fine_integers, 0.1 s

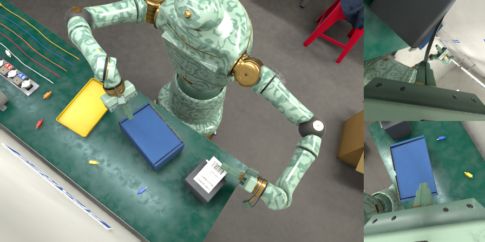R 560 -4 169, 10 45 -89, 97 -22 0, 0. L 481 379 120, 8 -99 -13, 50 -7 86, 0. Base. Camera 808 322 1078, -36 -17 -92, -60 79 9
56019,-373,16922,-21850,-17399,-5325,0,48075,37883,12034,16330,4961,-3246,27,0,0,0

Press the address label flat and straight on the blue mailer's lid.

56028,-370,16914,-21846,-17396,-5326,39,48746,37759,14677,16281,5536,-3866,4,3,-8,1
